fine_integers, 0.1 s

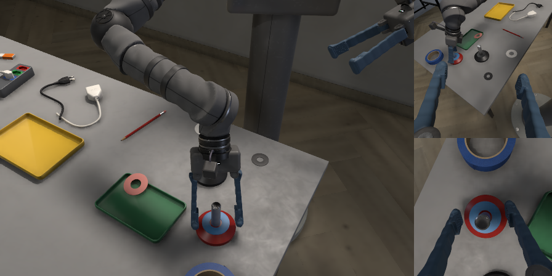R 656 -153 42, 42 6 -91, 14 -99 -1, 79. L 384 111 287, 23 -82 -52, -95 -7 -31, 124. Camera 1102 -141 702, -73 -5 -69, -7 100 0
65610,-15292,4171,-30267,-2091,-6677,7875,38450,11072,28739,16238,-17814,12108,12400

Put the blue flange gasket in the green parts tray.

65585,-15300,3460,-30255,-2097,-6714,7875,38450,11078,28737,16237,-17812,12107,12400
